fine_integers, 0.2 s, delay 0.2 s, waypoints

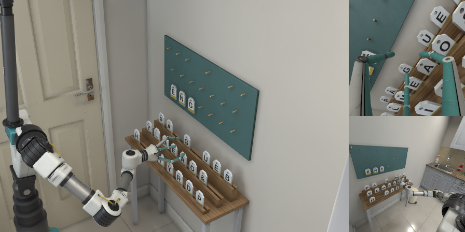R 782 -169 174, 99 4 -12, -12 0 -99, 80, tips 0 -47 200, 40 23 200, -40 23 200. Base. Camera -221 -1792 1536, 44 73 -52, 86 -51 1
78194,-16863,17441,-13102,12669,-11246,8036,0,-4678,19973,4025,2343,19981,-4023,2308,19998,0,0,0

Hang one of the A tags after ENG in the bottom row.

77869,-17439,13155,-13190,12722,-11246,8063,0,-4708,19984,4059,2352,19983,-3991,2373,20010,3,-80,-4
